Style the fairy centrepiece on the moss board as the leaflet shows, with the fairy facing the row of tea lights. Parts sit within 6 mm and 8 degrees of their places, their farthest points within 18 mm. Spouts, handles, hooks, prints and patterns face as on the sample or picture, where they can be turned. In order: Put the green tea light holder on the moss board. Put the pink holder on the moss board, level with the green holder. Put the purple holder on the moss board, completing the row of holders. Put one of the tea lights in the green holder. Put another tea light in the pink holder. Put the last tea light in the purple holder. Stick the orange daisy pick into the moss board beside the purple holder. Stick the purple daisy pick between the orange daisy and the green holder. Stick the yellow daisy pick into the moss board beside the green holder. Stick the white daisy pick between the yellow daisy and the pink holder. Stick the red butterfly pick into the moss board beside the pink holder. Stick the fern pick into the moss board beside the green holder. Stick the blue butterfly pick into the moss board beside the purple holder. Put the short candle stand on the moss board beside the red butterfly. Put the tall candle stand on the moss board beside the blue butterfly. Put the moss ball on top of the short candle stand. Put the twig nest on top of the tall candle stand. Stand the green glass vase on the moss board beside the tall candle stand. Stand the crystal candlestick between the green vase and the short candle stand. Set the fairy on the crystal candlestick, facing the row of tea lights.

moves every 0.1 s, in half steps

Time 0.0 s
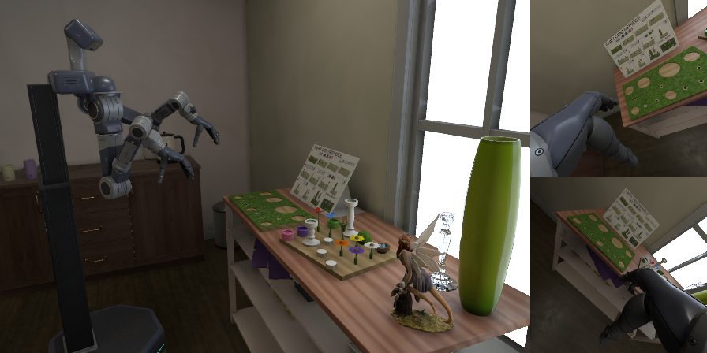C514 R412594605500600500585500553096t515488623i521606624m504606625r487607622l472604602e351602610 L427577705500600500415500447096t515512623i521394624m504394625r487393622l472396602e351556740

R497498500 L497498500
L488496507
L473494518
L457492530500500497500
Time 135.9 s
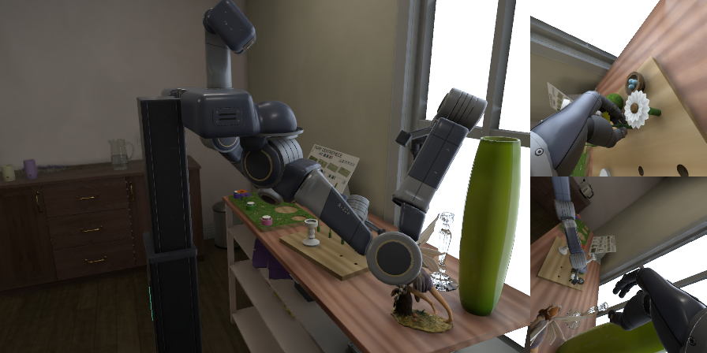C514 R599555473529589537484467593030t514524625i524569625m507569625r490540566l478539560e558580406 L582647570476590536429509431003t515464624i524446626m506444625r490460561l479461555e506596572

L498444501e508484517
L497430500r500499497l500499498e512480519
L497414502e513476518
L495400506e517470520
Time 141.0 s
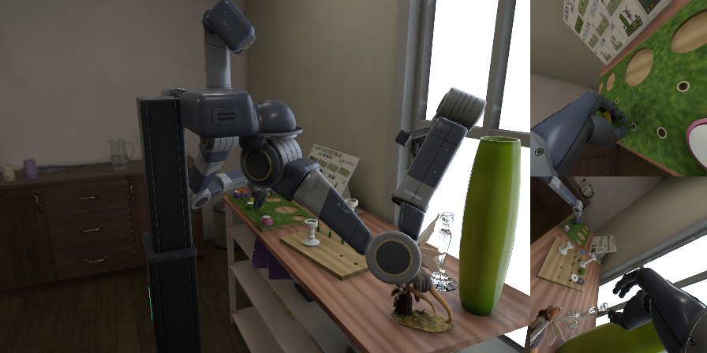C514 R599555474529589536484467593030t514524625i524569625m507569625r490540566l478539560e558580406 L488646670469592526447507415001t515462624i524447625m506444625r490457556l478458551e436601577

L498504494
L499506498
hold
L497502500
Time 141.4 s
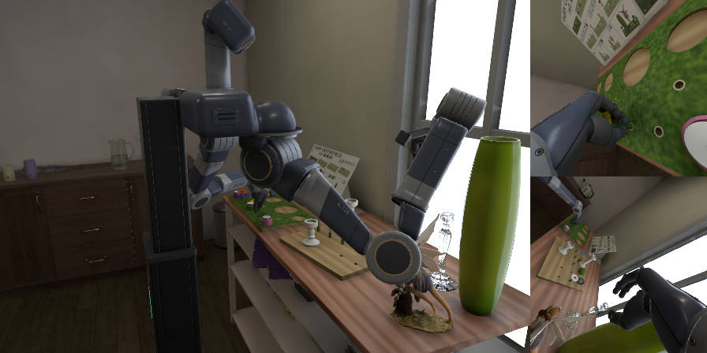C514 R599555474529589536484467593030t514524625i524569625m507569625r490540566l478539560e558580406 L488647669469592526447506415001t515462624i524447625m506444625r490457556l478458551e436601577

L497502500
L497504500
hold
L500502500
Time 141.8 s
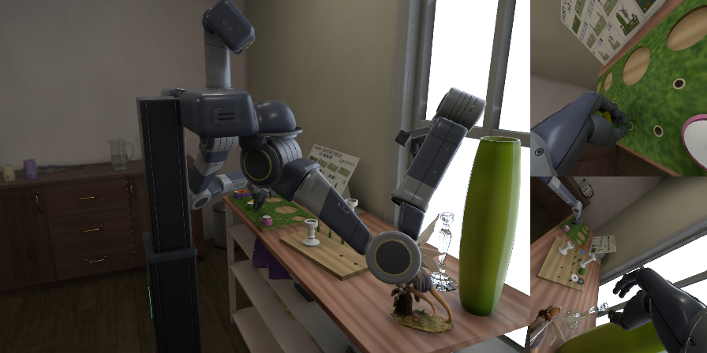C514 R599555474529589536484467593030t514524625i524569625m507569625r490540566l478539560e558580406 L488648669469592526447506415001t515462624i524447625m506444625r490457556l478458551e436601577

L499504498
L499504498
L499506498
L499508498e497498502
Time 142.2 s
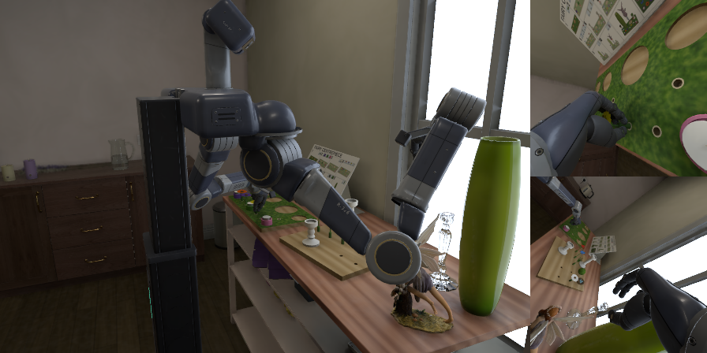C514 R599555474529589536484467593030t514524625i524569625m507569625r490540566l478539560e558580406 L488649669469591526447506415001t515462624i524448625m506444625r490457556l478458551e436601577

L499510498
L499512498
L499514498
L499512498
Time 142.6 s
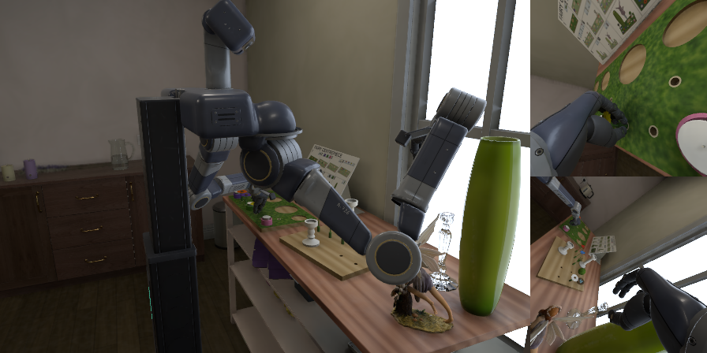C514 R599555474529589536484467593030t514524625i524569625m507569625r490540566l478539560e558580406 L488651670469591526447506415001t515462624i524448625m506444625r490457556l478458551e436601577

L499510498
hold
Li498505498
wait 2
L499502498t501491497i499502499m500506497
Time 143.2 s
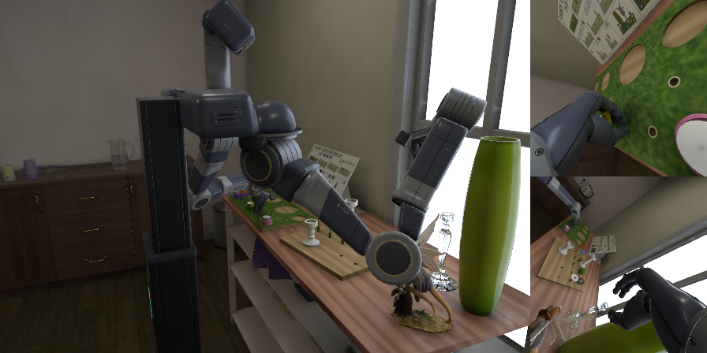C514 R599555473529589537484467593030t514524625i524569625m507569625r490540566l478539560e558580406 L488651669469591526447507415001t515463624i524448625m506444625r490457556l478458551e436601577

L500498497t501500500i501500500m500501500
L508490491t500502500i500499500m500499500
L518480484t500503500i500497500m500497500
L531468474t499504500i500496500m500497499
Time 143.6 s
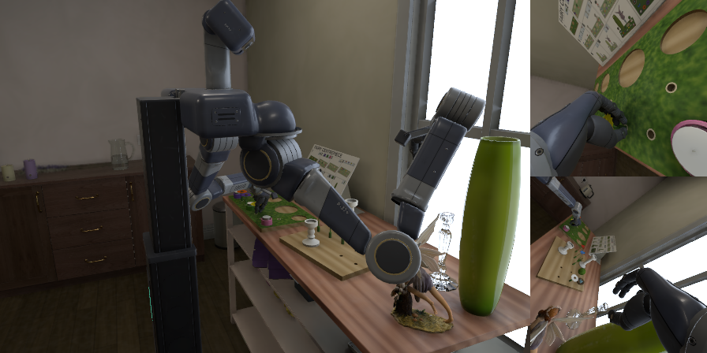C514 R599555474529589536484467593030t514524625i524569625m507569625r490540566l478539560e558580406 L491649667469592526447506415007t515465624i524446625m506441626r490457556l478458551e437602577

L538456467t500508500i500489500m500494499r500501502l500501501
L543438460500502500500t500509500i500486500m500489499r500503503l501503503e506496511
L546426458m500492500r500502506l500501504e506490518
L544426452500504500500t500504500r500501504l500501503e509492518
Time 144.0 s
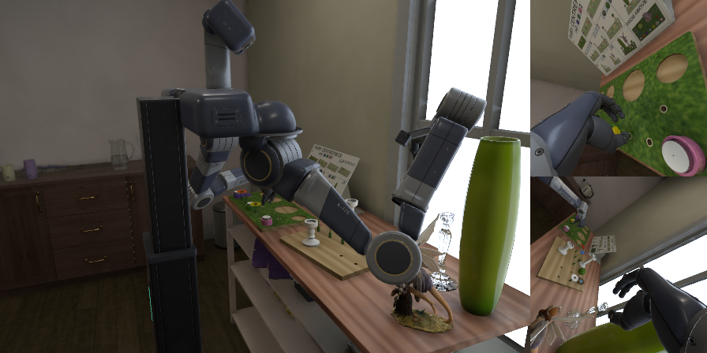C514 R599555474529589536484467593030t514524625i524569625m507569625r490540566l478539560e558580406 L501635659470592527446506416027t515474624i524433625m506431625r490460560l478460554e438601578

L545436444500506500500t500502500m501500500r500500503l501500506e511496512
L552458429500508500500r500500502e514504502
L559478416500512500500r500500502l501501504e519512496
L562486413500514500500r500500502e522514493
